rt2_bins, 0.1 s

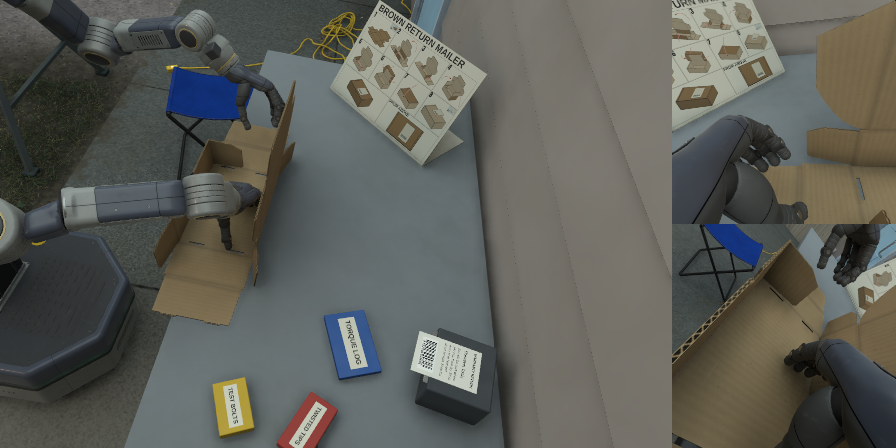R 633 -44 835, 16 1 -99, 4 100 2, 96, tips 16 -12 122, 22 105 124, 4 107 125, -12 107 122, -28 104 103. L 627 210 894, 25 -45 -86, -93 -36 -8, 48, tips 15 -15 125, 21 -78 126, 4 -78 125, -12 -78 122, -28 -81 109. Base. Camera 793 -675 1663, 4 63 -77, 98 12 15

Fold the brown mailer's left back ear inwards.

0 128 128 128 128 128 128 22 128 128 128 128 128 128 128 128 128 128 128 128 128 128 128 141 131 129 114 126 125 127 128 128 128 128 128 128 128 128 128 128 128 128 128 128 128 128 128 128
